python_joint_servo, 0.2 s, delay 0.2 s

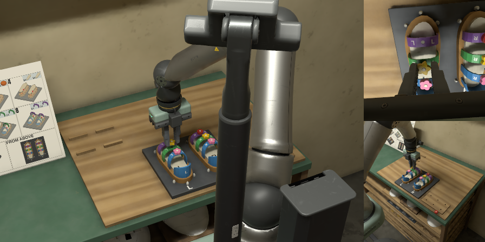R joints 41 34 56 118 141 -51 37, 473 26 110, -2 -3 -100, 1 -100 3, 20. Torso joints 542. Base. Camera -688 532 1141, 72 -33 -61, -42 -91 -1
arm.servo_j([0.720, 0.588, 0.986, 2.054, 2.469, -0.883, 0.646])
arm.gripper.move(0.020)
torso.move(0.542)
base.move(0.000, 0.000, 0.000)

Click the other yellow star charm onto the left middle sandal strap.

arm.servo_j([0.713, 0.596, 0.976, 2.058, 2.459, -0.872, 0.653])
arm.gripper.move(0.000)
